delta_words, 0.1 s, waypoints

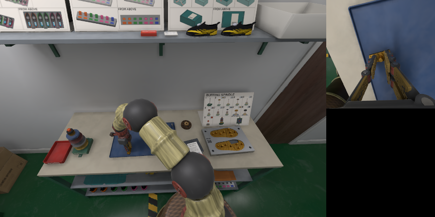R -259 908 472, 0 100 -1, 9 0 100, 21. Base. Camera 949, 0 72 70, 100 0 0

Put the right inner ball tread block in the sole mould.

R down 2 tipaway 0 close 14 B501500500
